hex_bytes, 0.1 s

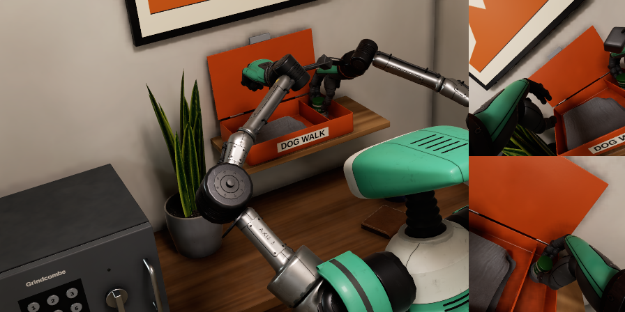R 145 789 1686, -29 95 8, -35 -18 92, 29, tips 15 23 124, 24 67 125, 6 67 125, -10 43 56, -22 42 51. L -8 671 1513, -22 87 44, 37 49 -79, 34, tips 15 -22 124, 24 -71 125, 6 -71 126, -10 -40 66, -21 -39 60. Base. Camera 1075, -5 48 87, 99 11 0

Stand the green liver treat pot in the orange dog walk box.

7FB7F6817800800800D88800800800800800800800800800800800800800800800800800800800800800A41800800800800800800800800800800800800800800800800800800
